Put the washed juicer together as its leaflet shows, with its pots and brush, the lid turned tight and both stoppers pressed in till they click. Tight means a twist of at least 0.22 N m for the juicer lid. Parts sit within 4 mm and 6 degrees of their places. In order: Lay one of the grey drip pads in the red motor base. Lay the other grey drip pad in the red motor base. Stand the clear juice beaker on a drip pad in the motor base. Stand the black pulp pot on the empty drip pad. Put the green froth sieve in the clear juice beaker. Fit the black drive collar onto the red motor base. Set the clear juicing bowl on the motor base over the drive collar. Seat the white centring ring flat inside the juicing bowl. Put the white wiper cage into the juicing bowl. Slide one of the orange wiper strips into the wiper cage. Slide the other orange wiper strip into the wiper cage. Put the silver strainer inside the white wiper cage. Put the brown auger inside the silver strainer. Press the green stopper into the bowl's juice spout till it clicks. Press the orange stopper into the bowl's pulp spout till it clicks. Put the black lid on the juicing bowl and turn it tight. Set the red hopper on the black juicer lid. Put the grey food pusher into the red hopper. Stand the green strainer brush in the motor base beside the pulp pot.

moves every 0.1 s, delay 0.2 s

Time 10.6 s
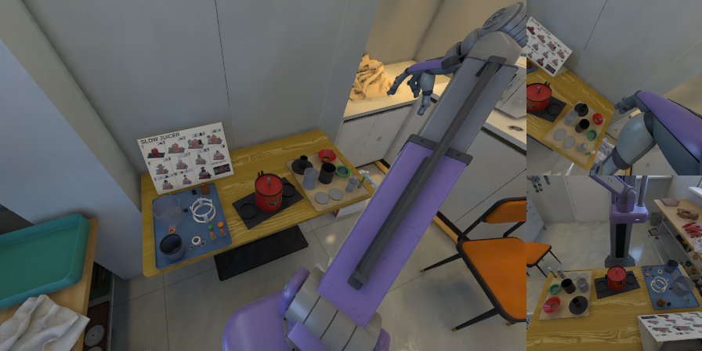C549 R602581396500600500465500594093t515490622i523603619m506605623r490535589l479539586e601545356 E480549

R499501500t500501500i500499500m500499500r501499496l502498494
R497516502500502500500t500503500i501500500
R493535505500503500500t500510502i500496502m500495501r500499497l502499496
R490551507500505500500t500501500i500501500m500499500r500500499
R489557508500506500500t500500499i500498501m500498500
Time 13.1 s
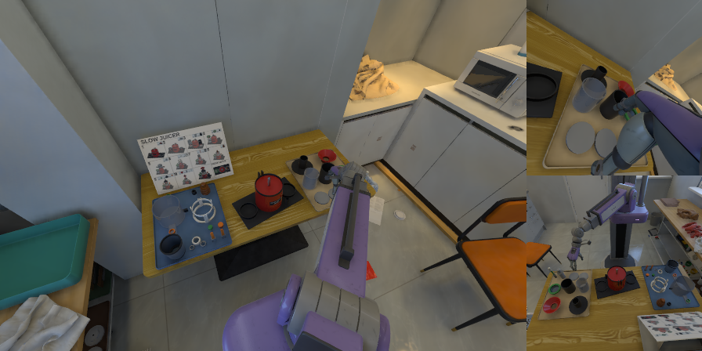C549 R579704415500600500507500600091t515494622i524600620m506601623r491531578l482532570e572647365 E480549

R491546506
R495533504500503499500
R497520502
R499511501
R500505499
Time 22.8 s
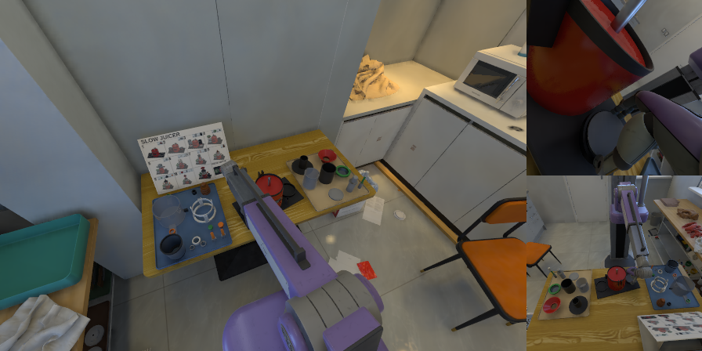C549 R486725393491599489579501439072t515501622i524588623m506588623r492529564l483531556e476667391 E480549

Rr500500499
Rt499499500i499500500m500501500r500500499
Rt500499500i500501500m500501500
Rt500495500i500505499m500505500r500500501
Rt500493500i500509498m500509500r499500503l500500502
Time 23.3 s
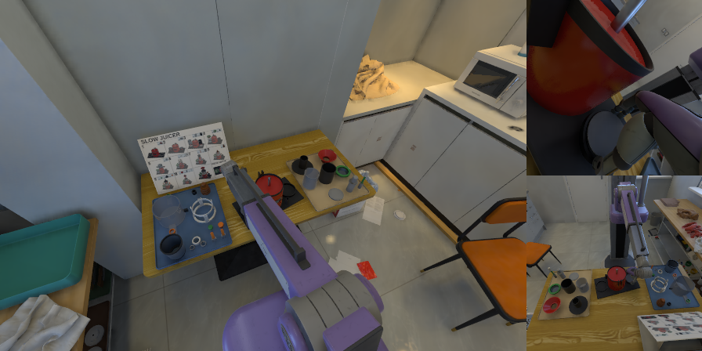C549 R486725393491599489579501439076t515499622i524590623m506590623r493529564l483531556e476667391 E480549

Rt500496500r499501510l500500509
Rt500500499i500504499l500500507
Rt500502500r500501505l500501509
Rt500502500r500502505l499502507
Rr500501503l500500502
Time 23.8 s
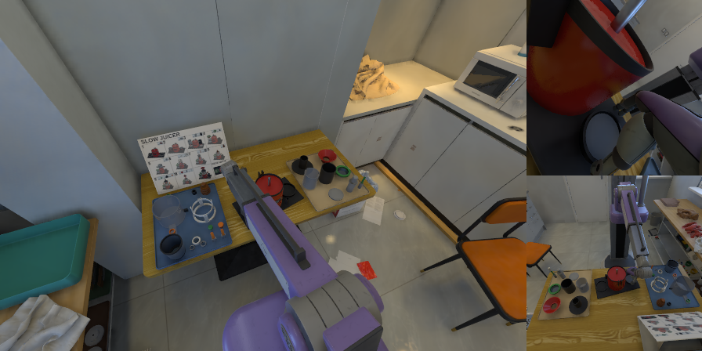C549 R486725393491599489579501439089t515495622i524599621m506599623r492530573l483531564e476667391 E480549

Rr499501503l500501502
Rl500501502
R501497499t500498500i500501500m500502500l500501503
R504486495
R510473489
R523466479500499500500
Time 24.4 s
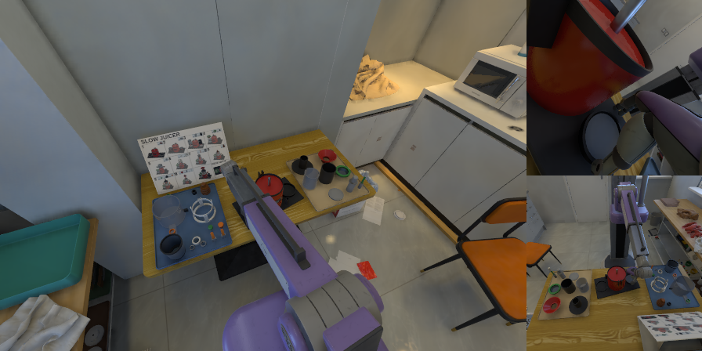C549 R486724393491599489579501439090t515494622i524599621m506600623r491531579l482532570e477665391 E480549

R535469472501497500500
R547475472502494499500
R554481477503491498500
R558486483504489497500
R560488489504488496500
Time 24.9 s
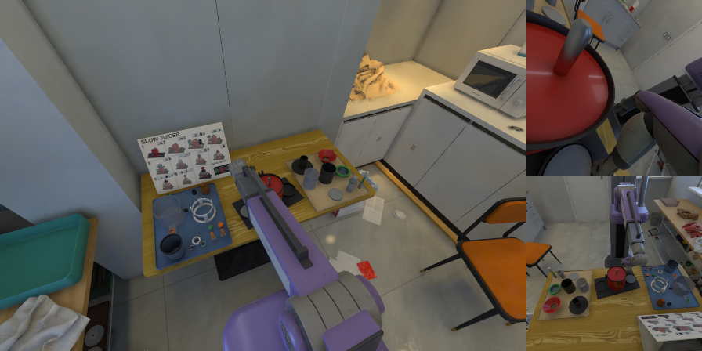C549 R503710382492599491583502445091t515494622i524600620m506600623r491532579l482532570e491653376 E480549

R561492496504489496500
R561496504503490496500
R561500512503492497500
R559502519503493497500
R558505524502494498500
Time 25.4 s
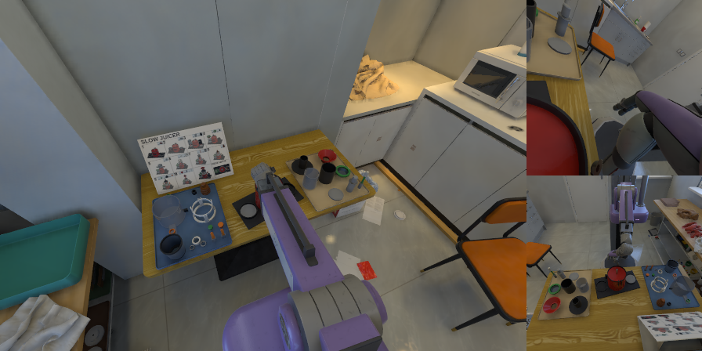C549 R532707381497600496591501460091t515494622i524600620m506600623r491532579l482532570e512649368 E480549

R555507528502495498500
R553509531
R553509533502498498500
R552510534502498499500
R553510535502497499500
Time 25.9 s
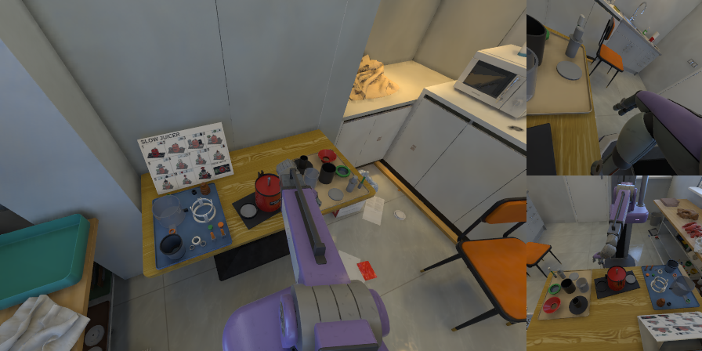C549 R558710394499600498594501466091t515494622i524600620m506600623r491532579l482532570e532653377 E480549

R552510535
R552510534501498498500
R553510534
R553511533501499499500
R550513531
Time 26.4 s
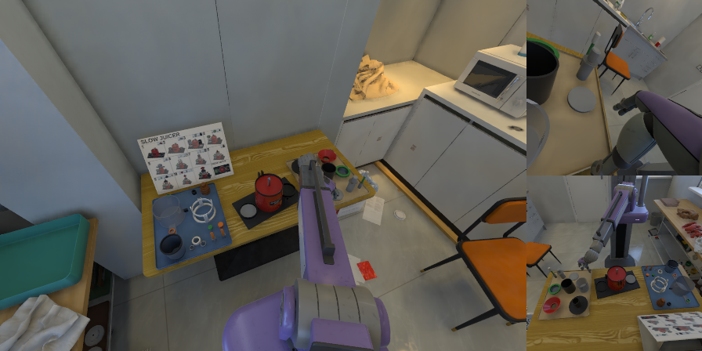C549 R583715410500600499595500469091t515494622i524600620m506600623r491532579l482532570e552658392 E480549

R546514528
R532517520
R518518512
R507516504
R502511501
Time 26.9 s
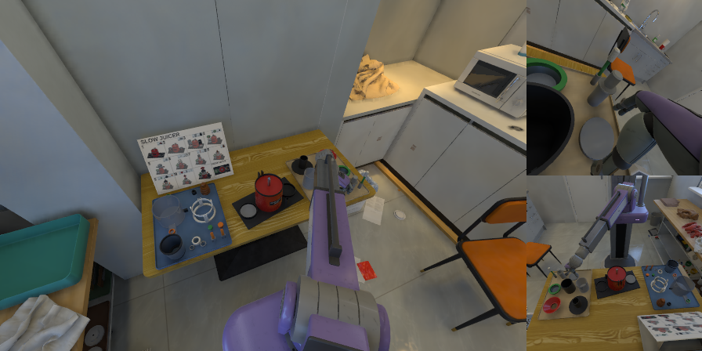C549 R597722424500600499595500470091t515494622i524600620m506600623r491532579l482532570e563664406 E480549

R500505500
hold
hold
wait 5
R497507497
R495514495
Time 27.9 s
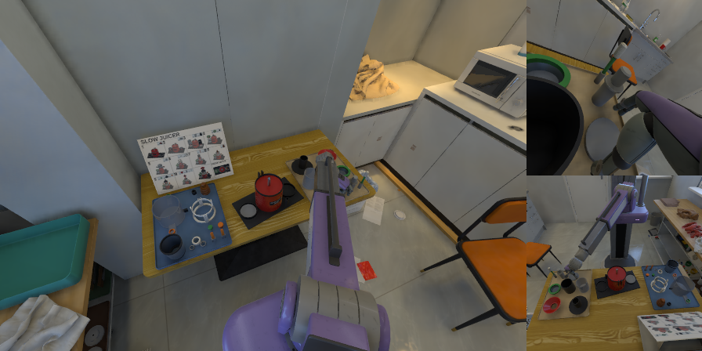C549 R597725424500600500595500470091t515494622i524600620m506600623r491532579l482532570e564667406 E480549

R495516496
R498511498
R500506499501500500500
hold
hold
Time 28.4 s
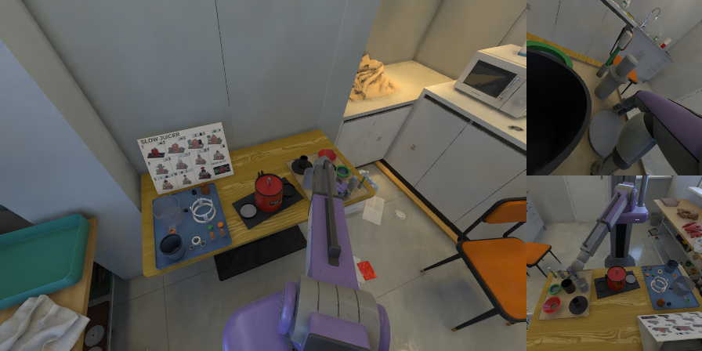C549 R596731423500600500595500470092t515494622i524600620m506600623r491532579l482532570e563672405 E480549

R500500500m500501500
hold
Rt500503500i500497501m500497500
Rt500504500i500495501m500496500
Rt500505500
Rt500505500i500497501m500495500
Rt500505500i500498501m500495500
Rt500505500i500495501m500495500
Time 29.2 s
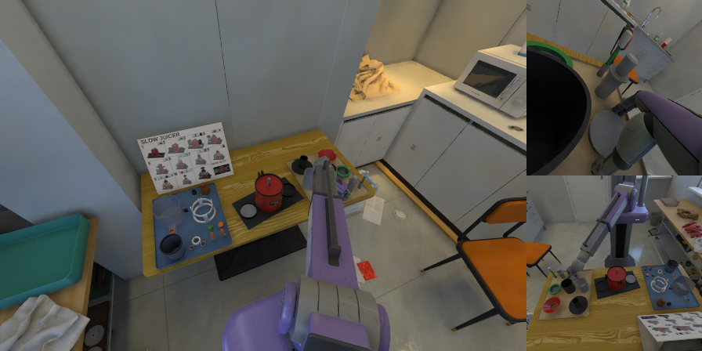C549 R596731423500600501595500470085t515496622i524595622m506598623r491532579l482532570e563672405 E480549

Rt500505500i500497501m500495500
Rt500505500i500496501m500495500
Rt500505500i500495500m500495500
Rt500505500i500494500m500495500
Rt499500500i499500500m500495500
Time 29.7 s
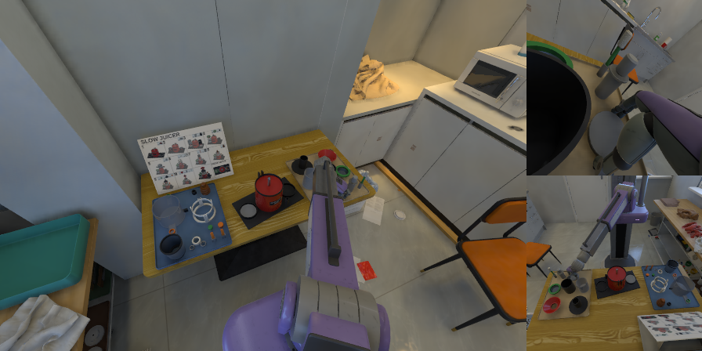C549 R600731421500600501595500470076t515500622i524590623m506592623r491532579l482532570e567672402 E480549

Rm500495500
Rm500495500
Rt500505500i500494500m500499500r500500499
Rt500510501i500492501m500497500r501499496l501500498
Rt500515501i500490501m500494500l501499496
Rt500514500r500499496l502499496
Rr500499496l501499496
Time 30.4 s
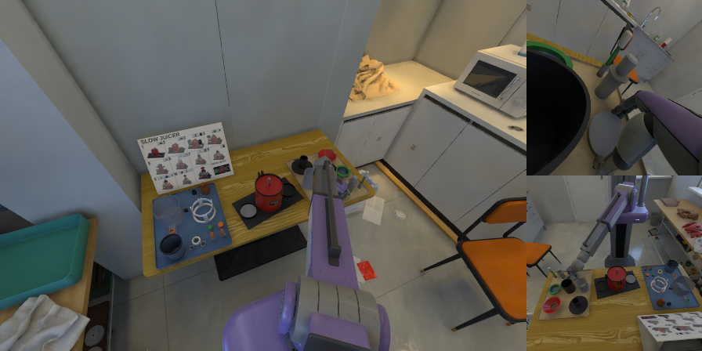C549 R596731423500600501595500470074t515500622i524588623m506590623r491531577l482532569e563672405 E480549

Ri499492500r500499496l501499496
Rr500499496l501499496
Rt501513500r500499496l501500496
R500498499r500499496l501500497
R500483499
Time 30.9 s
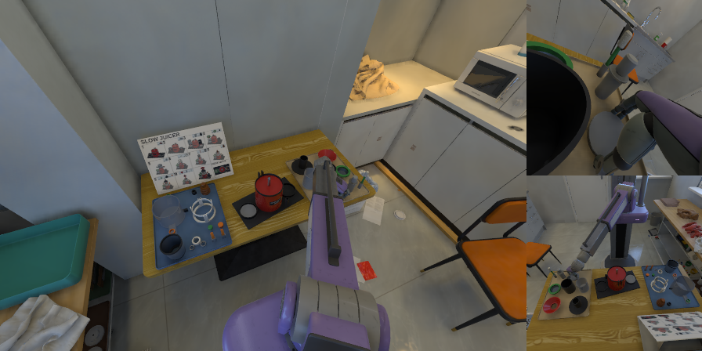C549 R600731421500600501595500470073t515501622i524588623m506589623r492529571l484530561e567672402 E480549

R498466500500498500500r500499496l500500498
R491454501500490500500
R482454501500482500500r500500496l500500498
R476461501500476500500
R473467502500474500500
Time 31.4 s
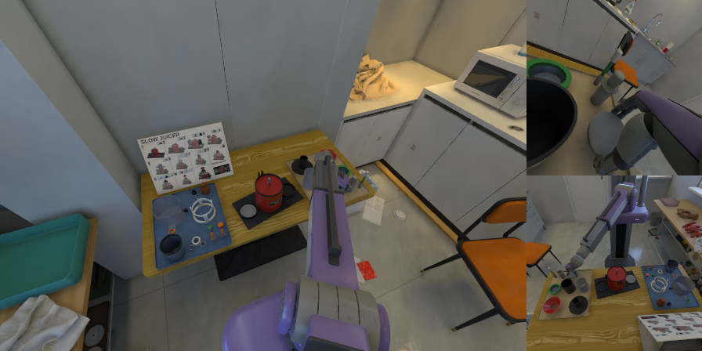C549 R592716424500600500598500481072t515501622i524588623m506589623r492528567l484531558e559659401 E480549

R473471502500472500500i499491501r500500497
R473472502500472500500
R472474501500472500500
R472476501501473500500
R472479501501472500500
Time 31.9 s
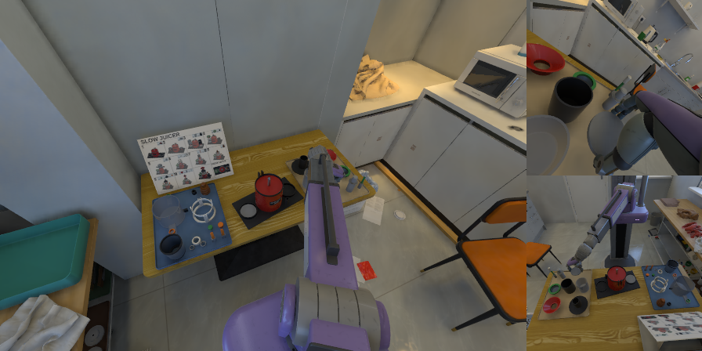C549 R579702425500600500596500527072t515501622i524588623m506589623r492528565l483530556e550646390 E480549

R473482502501472501500
R473486502500473501500
R473490502500473501500
R472494502500472500500
R473497502501472501500
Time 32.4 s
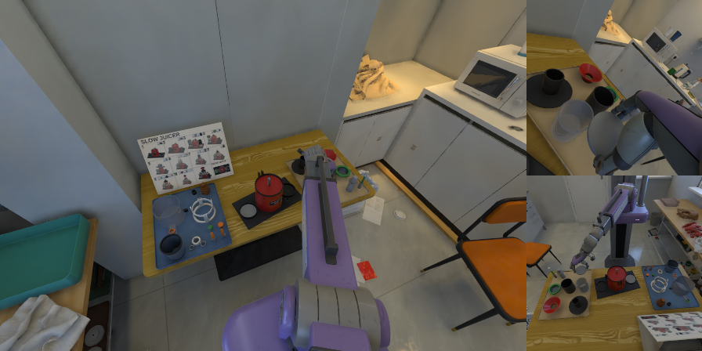C549 R570694423500600500575500567072t515501622i524588623m506589623r492528565l483530556e549639378 E480549

R473501502500472501500
R473505502500472501500
R472510502500472501500
R472514502500473501500
R473517502500472501500
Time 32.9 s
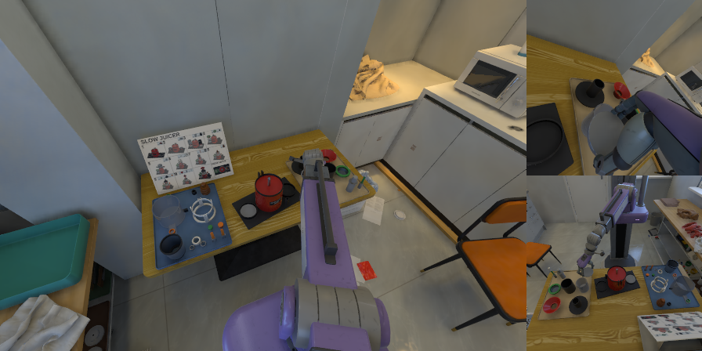C549 R557695424500600500536500593072t515501622i524588623m506589623r492528565l483530556e547640373 E480549

R473519503500472501500
R473520502500472502500
R473521502500473502500
R474524502500474501500
R476527502500475501500
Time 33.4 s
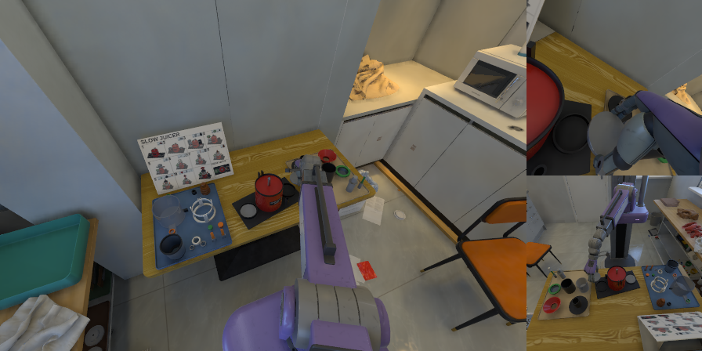C549 R544704426500600500491500600072t515501622i524588623m506589623r492528565l483530556e547647374 E480549

R481531502500480501500
R487533501499487501500
R493531500499493501500
R498525500
R500517499
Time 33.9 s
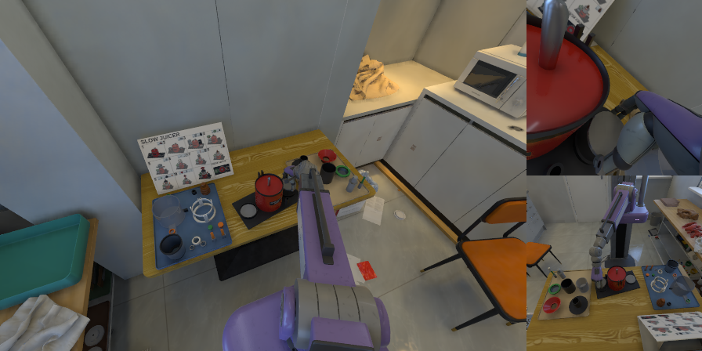C549 R535718427501600499462501593072t515501622i524588623m506589623r492528565l483530556e546659379 E480549

R500510499
R500504499
hold
hold
hold
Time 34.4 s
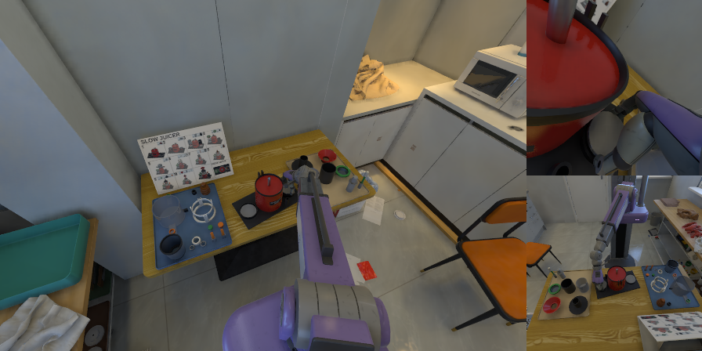C549 R535724426500600499462501592072t515501622i524588623m506589623r492528565l483530556e547664380 E480549

hold
R501502501
R501504501
R501505501
R500504501
R500503500
R500501500
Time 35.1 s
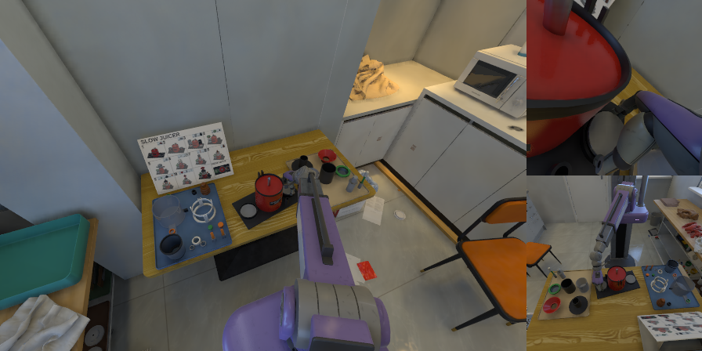C549 R535725427500600499462501592072t515501622i524588623m506589623r492528565l483530556e547666380 E480549

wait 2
Rt500506500i499495500m500497500r500500499
Rt500501500i500501500m500501500r500500499l500500499
Rt500499500r499500500l500500499
Rm500501500r499500500l500500501
Rt500498500i500501500m500501500r501500500l500500501
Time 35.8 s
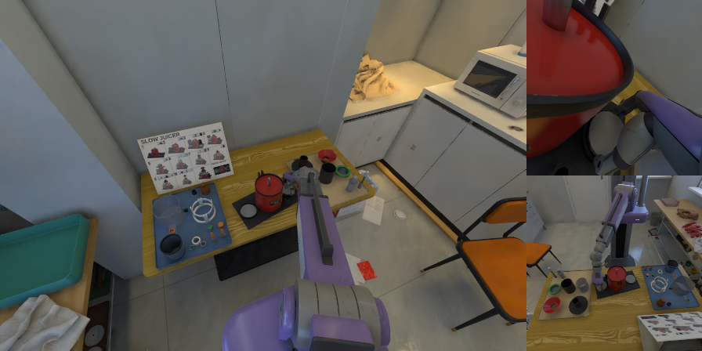C549 R535726427500600499462501592074t515501622i524590623m506590623r492528565l483530556e547666380 E480549

Rr501500500
Rt500495500i500505499m500506500l500500501
Rt500492499i500508498m500510500r499501506l500500506
Rt500494500m500509500l500499507
Rt500499500m500504500l499501507
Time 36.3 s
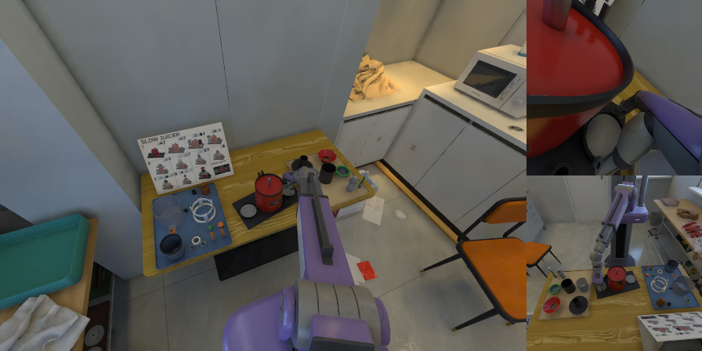C549 R535726427500600499462501592082t515497622i524593622m506594623r493528565l483530557e547666380 E480549

Rt500503500m501500500r499502505l500501505
Rm500499500r500502505
Rr500502504l500501502
Rr500501503l500501502
Rr500500502l500501505
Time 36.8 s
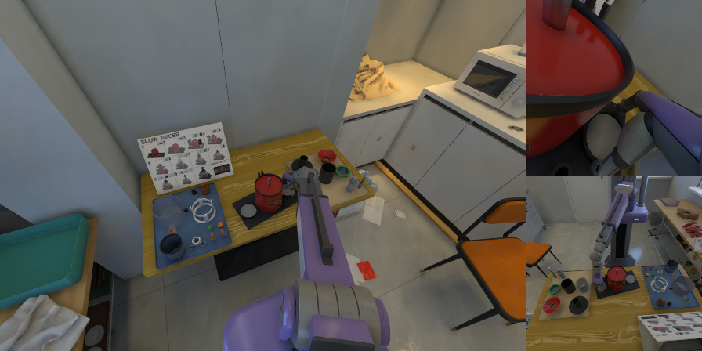C549 R535726427500600499462501592089t515495622i524599621m506600623r492531575l483531565e547666380 E480549

R500496499t500498500i500502500m500502500
R501482500t500496500i500503499m500504500
R504468501500501500500i500503499m500503500
R519462507500503500500
R536465513500506500500
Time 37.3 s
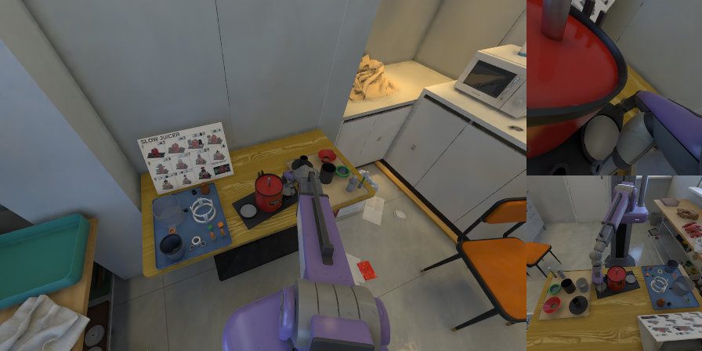C549 R536720427500600499462501593093t515493622i524601620m506603623r492531578l482532570e547661380 E480549

R549470518500508500500
R553474519501508500500
R551476519501508500500
R548478517501507500500
R536485513500506499500
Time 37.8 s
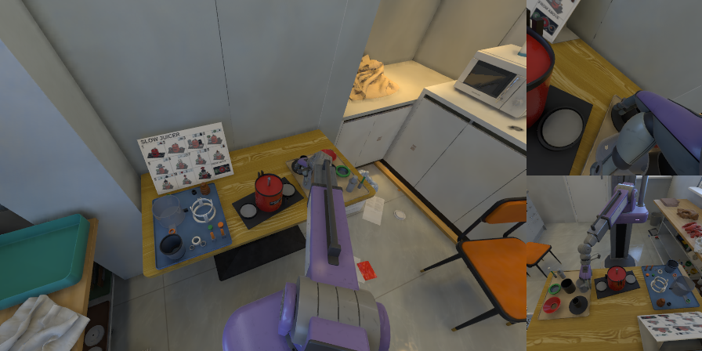C549 R552706438499600500473500596093t515492622i524602620m506603623r492531578l482532570e558649389 E480549

R523494508
R511502504
R504505501501501500500
hold
hold
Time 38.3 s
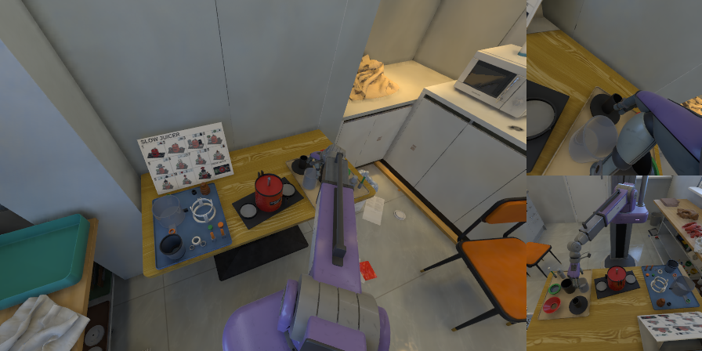C549 R563703442500600500478500598093t515492622i524602620m506603623r492531578l482532570e566647392 E480549

hold
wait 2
R499509499
R498517498
R498521498
R499518499
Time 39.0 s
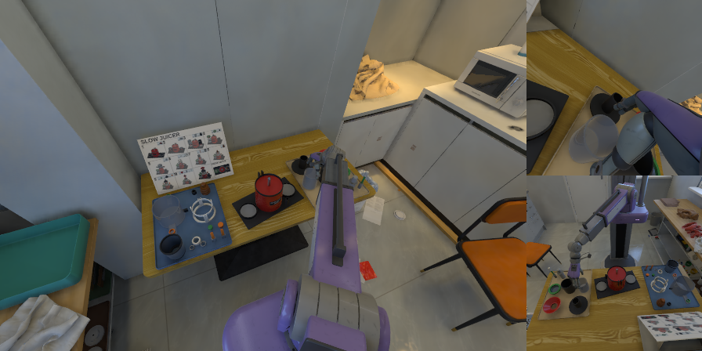C549 R563706442500600500478500598093t515492622i524602620m506603623r492531578l482532570e566651392 E480549

R500514499
R500509500
hold
R500501500
hold
